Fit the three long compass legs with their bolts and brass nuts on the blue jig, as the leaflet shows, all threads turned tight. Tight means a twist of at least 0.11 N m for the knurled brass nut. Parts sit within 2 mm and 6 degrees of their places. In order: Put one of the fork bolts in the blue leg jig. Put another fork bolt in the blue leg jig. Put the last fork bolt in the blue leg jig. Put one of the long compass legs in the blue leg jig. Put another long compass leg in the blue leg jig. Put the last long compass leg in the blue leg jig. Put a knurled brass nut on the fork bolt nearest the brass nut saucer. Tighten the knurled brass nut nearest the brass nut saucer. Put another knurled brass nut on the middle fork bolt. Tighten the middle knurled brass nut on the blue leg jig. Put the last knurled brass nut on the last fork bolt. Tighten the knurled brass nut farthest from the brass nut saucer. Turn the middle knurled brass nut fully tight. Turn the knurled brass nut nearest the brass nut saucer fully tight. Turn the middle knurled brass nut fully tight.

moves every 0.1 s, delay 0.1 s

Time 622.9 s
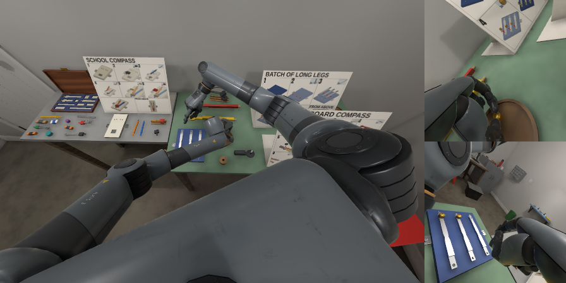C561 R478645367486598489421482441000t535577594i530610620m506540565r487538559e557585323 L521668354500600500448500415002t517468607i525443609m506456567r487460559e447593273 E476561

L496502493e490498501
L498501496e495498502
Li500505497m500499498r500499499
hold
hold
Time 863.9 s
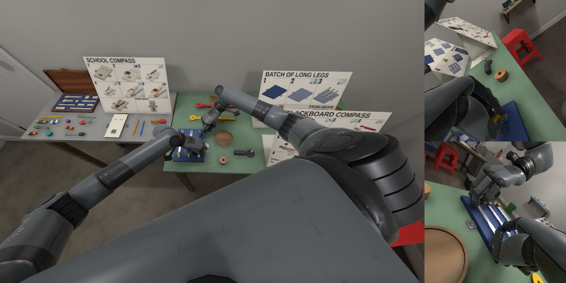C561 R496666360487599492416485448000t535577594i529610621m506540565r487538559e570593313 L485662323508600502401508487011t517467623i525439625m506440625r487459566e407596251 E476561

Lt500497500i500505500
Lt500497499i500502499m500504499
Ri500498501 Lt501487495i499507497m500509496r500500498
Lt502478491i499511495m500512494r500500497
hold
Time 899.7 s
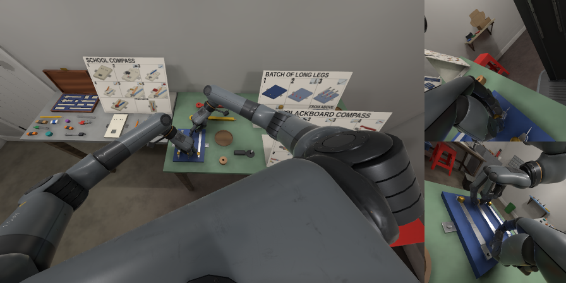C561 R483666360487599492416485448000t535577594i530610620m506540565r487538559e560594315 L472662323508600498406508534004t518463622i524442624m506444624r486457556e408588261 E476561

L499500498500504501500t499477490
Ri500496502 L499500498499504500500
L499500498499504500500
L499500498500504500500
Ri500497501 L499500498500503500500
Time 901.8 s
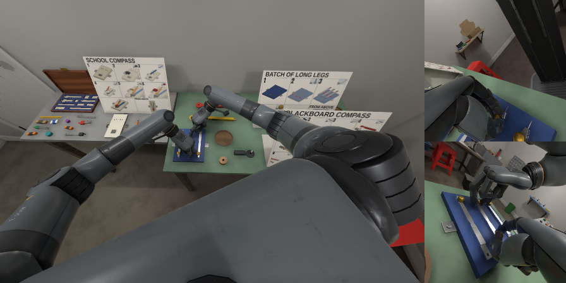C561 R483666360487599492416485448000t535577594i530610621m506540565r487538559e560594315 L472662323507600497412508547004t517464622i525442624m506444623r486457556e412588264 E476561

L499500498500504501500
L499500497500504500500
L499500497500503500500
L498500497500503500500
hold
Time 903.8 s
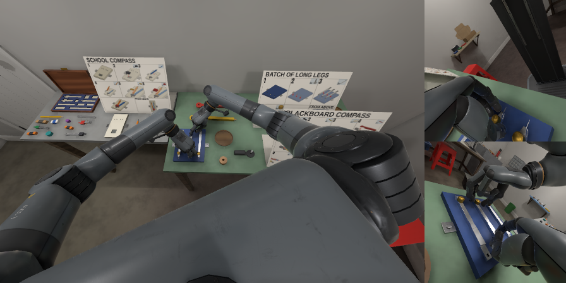C561 R483666360487599492416485448000t535577594i529610621m506540565r487538559e560594316 L471662322507600496415508552021t517472624i525434625m506433624r487460565e412587266 E476561

Lr500500501
Lr500500501
hold
R500499500 L500498500t500506500i500495500m500494500
R500494500 L500493500t500507500i501494500m500493500
R500488500i500499500 L500486500e493492502
R500481500i500501499 L501480500
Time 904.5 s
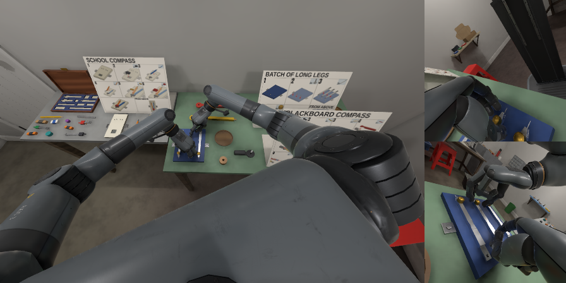C561 R483665360487599492416485448000t535577594i529608621m506540565r487538559e561593316 L471661322507600496415508552029t517476624i526431625m506430625r487460567e412587265 E476561

R499476500i500502499 L497476498500498501500i500499500
R497474500 L490475493501495501500
R494473500 L482474488503491501500
R491473501 L473474482504487502500
R488473502e499490508 L468476478505484502500
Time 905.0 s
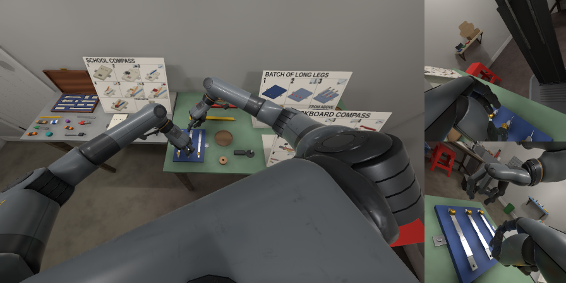C561 R481652361488599493416486448000t535577594i529610621m506540565r487538559e565590317 L466647319505600500410504543034t517478624i526428625m506428625r487460567e397581256 E476561

R488475502 L466479476505482501500
R489479502 L464482476505481501500
R489481502 L464484476505482501500
R489484502 L466487477506483501500
R489487502 L470490479505485501500
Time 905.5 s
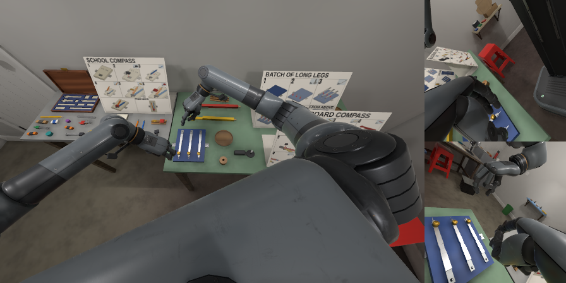C561 R476641362488599493416486448000t535577594i529610621m506540565r487538559e564587320 L449637308501599510401499514034t517479624i526428625m506428625r487460567e383574233 E476561

R492492501 L477493484504488500500
R495495501 L484496489503492500500
R497498501 L491498494501495500500
R499499501 L496499498
hold
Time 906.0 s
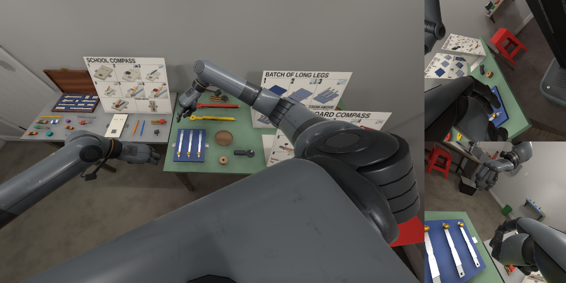C561 R472636363488599493416486448000t535577594i529610621m506540565r487538559e561586322 L437634300498599517400499493034t517479624i526428625m506428625r487460567e378564216 E476561

hold
hold
hold
hold
hold
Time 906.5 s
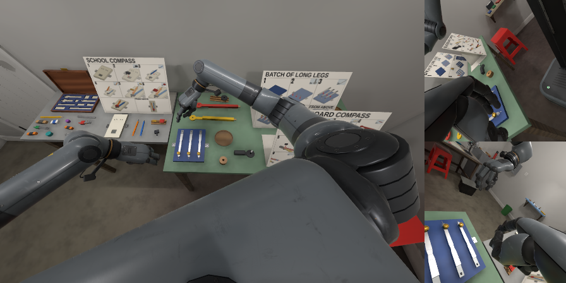C561 R472636363488599493416485448000t535577594i529610621m506540565r487538559e561586322 L437634300498599517400499494034t517479624i526428625m506428625r487460567e378564216 E476561

hold
hold
hold
hold
hold
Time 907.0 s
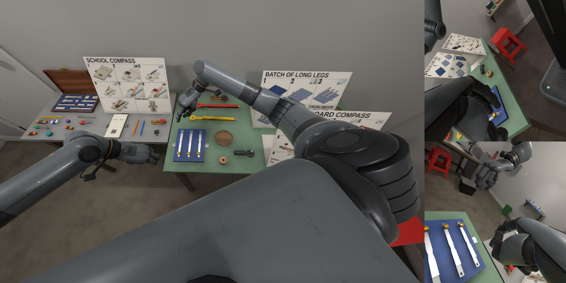C561 R472636363488599493416485448000t535577594i529610621m506540565r487538559e561586322 L437634300498599517400499494034t517479624i526428625m506428625r487460567e378564215 E476561

done
